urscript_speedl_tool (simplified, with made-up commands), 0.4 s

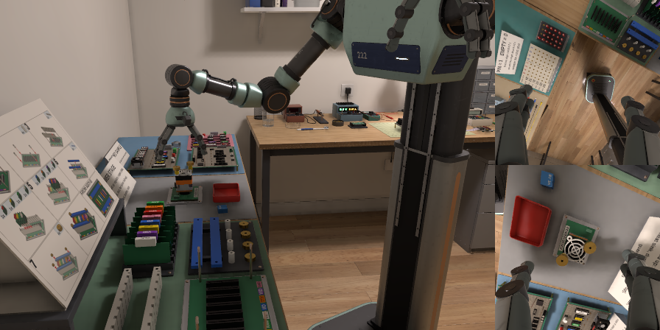R -206 382 1209, -2 100 -3, -88 -3 -47, 126, tips 0 -75 146, 12 74 147, -12 74 147. L 271 31 625, 0 100 0, -48 0 88, 126, tips 0 75 145, 12 -74 147, -12 -74 147. Base. Camera 526, 0 33 94, 100 0 0

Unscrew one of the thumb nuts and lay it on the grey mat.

right: speedl(in_tool([-0.010, -0.007, -0.008, 0.05, -0.04, -0.03]), a=5)
right: rq_move(0)
right: set_thumb([0.000, 0.000, 0.000])
right: set_index([0.000, 0.000, 0.000])
right: set_middle([0.000, 0.000, 0.000])
left: speedl(in_tool([0.000, 0.000, 0.000, 0.00, 0.00, 0.00]), a=5)
left: rq_move(0)
left: set_thumb([0.000, 0.000, 0.000])
left: set_index([0.000, 0.000, 0.000])
left: set_middle([0.000, 0.000, 0.000])
set_base([0.000, 0.000, 0.000])
